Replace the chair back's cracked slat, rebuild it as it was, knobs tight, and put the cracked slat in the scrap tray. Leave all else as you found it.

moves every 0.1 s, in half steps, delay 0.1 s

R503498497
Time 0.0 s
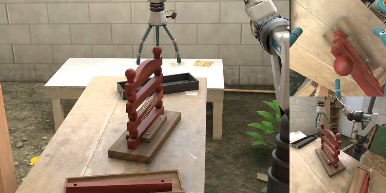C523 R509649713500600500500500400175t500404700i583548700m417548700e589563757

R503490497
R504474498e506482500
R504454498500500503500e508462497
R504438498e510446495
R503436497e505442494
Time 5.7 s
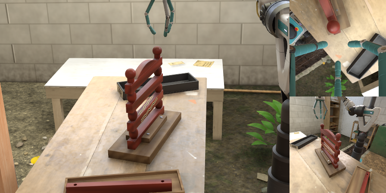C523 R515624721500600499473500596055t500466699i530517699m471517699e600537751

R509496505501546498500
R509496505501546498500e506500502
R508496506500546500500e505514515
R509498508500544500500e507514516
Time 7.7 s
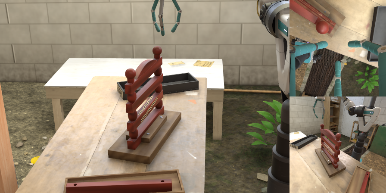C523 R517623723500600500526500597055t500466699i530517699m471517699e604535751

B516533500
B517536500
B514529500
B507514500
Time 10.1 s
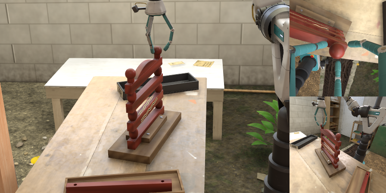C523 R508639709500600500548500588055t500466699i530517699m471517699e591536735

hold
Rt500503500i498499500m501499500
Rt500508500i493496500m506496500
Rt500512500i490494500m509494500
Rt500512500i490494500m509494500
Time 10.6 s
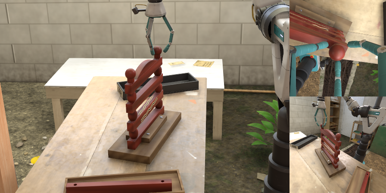C523 R508640709500600500548500588053t500468699i529517699m471517699e591536735

Rt500505500i491495500m509494500
Rt500507498i493496498m509495498
Rt500521492i477487490m526485489
Rt500528488i468482484m535480483
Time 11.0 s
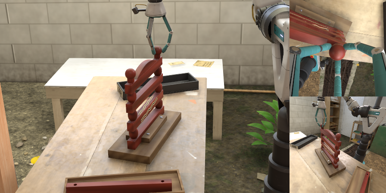C523 R508640709500600500548500588033t500477700i518510699m478512700e591536735

Rt500527489m534480484
Rt500530488i466479482m538478481
Rt500533487i462477480m543475478
Rt500530489i466480483m538478482
Rt500533487i462477480m543476478
Rt500537484i458475476m547473474
R503494500502496501500
R503494500502484501500
R503494497502468501500
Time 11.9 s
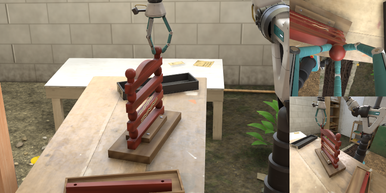C523 R508640709500600500547500588030t500479698i517510698m479512699e591536735

R503494497500448500500
R503494497500430500500t500536485i461472477m549476475
R505494497500410500500i463470477m551479474
R507494495499394502500i466469478m553481474
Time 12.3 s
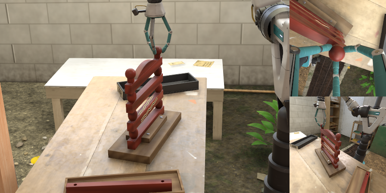C523 R507640709500600500528500596031t500479698i513513698m476508699e590539737

R507494495499380502500
R505494497500370500500i463470477m551477473
R503494497500366500500t500532488i461476480m541475479
R500494494500364500500t500536485i453477475m541470476
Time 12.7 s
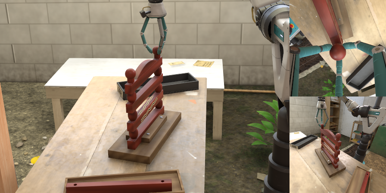C523 R508640709500600500465500594030t500479698i520508698m483515698e591547743

R500494494499362502500i452478475m539470477
R502494494500362500500i453478475m540470476
R504494495500362500500i453478476m541470476
R504494495500364500500
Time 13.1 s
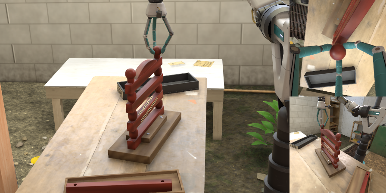C523 R508640709500600500404500528030t500479698i520508698m483514698e590554747

R505494497500364500500
R505494497500364500500t500533487i457479478m538471478
R505494497500364500500t500534486i456478477m540470477e500538518
R505494497500364500500t500535485i454477475m542469475
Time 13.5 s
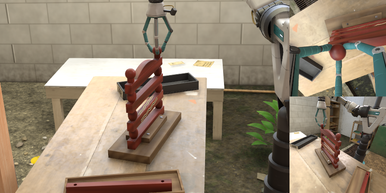C523 R508640709500600500415500447030t500479698i519510698m481514698e590559750

R506494500500364500500t500529490i463481483m536474482
R504494501502364501500t500524492i470483487m532478485
R503494500502364501500i471482487m533479485
R502494501500364500500m534479484
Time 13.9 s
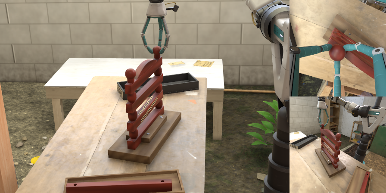C523 R509640709500600500472500404031t500479698i516511698m479511699e590564752

R502494501500364500500e498524509
R502494501500364500500
R500494500502364501500
R500494500502364501500
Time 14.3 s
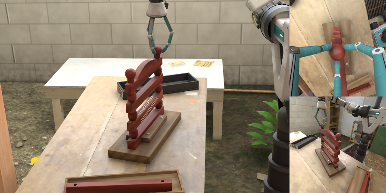C523 R509640709500600500552500415031t500479698i517511698m479512699e590567753

R501494498500364500500t500528490i467478484m540477481e498520506
R501494498500372500500t500519494i478485491m528484489
R501494498500410500500t500507498i492495497m509494497
R501494498502452501500t500499500i500501500m499500500
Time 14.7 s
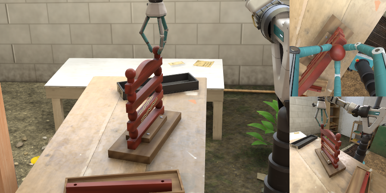C523 R508640709500600500600500490031t500479698i517511698m479512699e589569754

Rt500499500i501501500m499501500
Rt500499500i502501500m499501500
Rt500499500i502501500m500501500
Rt500495500i507503500m497503500
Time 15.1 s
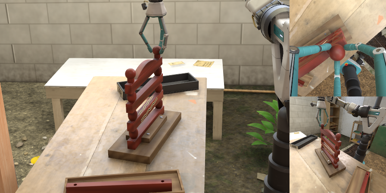C523 R508640710500600500599500511036t500476698i518512698m475512699e589569754

Rt500492501i509504501m494505500
Rt500493501m495504500
Rt500496501i504502501m499501500
R503498497500508500500t500498500i502500500
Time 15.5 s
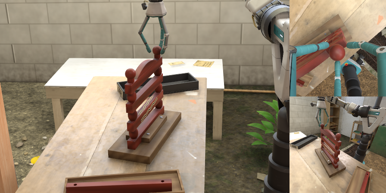C523 R508639710500600500599500511052t500469699i527516699m470517699e589569754

R503498497500544500500
R503498497500584500500i501500500
R503496497500614500500e503496500
R503496497500624500500
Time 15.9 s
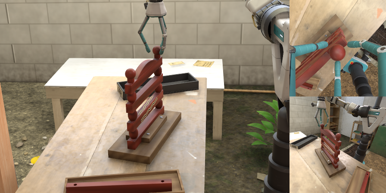C523 R508640709500600500599500488053t500467699i528516699m471516699e589568754

R503496497500628500500
R501498496500628500500
R502496494500628500500e503490497
R502496494500628500500
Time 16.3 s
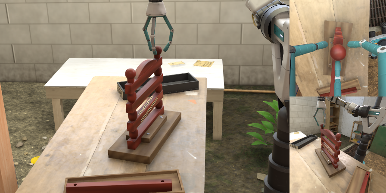C523 R508640709500600500570500429054t500467699i529517699m471516699e589566753

R503498497500628500500
R503498497500628500500
R501496498500628500500e504492498
R503496497500630500500
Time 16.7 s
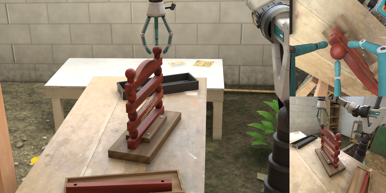C523 R508640709500600500490500401054t500467699i529517699m471516699e589563752

R501498498500630500500
R503498497500628500500
R503496497500628500500
R503496497500628500500e505484494
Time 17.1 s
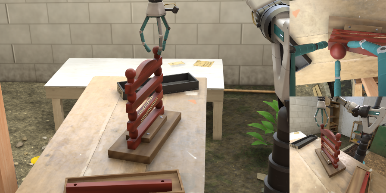C523 R508640709500600500422500437054t500467699i529517699m471516699e590560750

R501498498500628500500
R501498498500628500500
R503498497500628500500
R503496497502628501500
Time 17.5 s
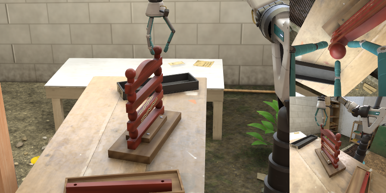C523 R508640709500600500401500511054t500467699i529517699m471516699e590555748

R503496497500628500500
R504496498500628500500e506472484
R501496498500628500500
R501498498500628500500
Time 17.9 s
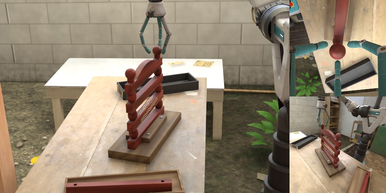C523 R508639709500600500438500578054t500467699i529517699m471516699e591549744

R501496498502628501500
R503496497502622501500t500502500i498499500m502499500
R503496497502586501500t500508500i493496500m507496500
R503498497500546500500t500512500i490494500m510494500
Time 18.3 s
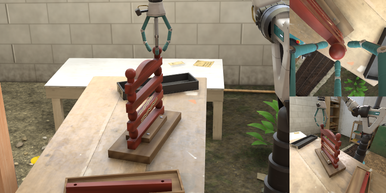C523 R508639709500600500501500600053t500467699i529517699m471516699e591541739

Rt500512500i490494500m510495500
Rt500501500i499499500m501500500
Rt500513495i483490493m517490493
Rt500528488i465480483m535479483
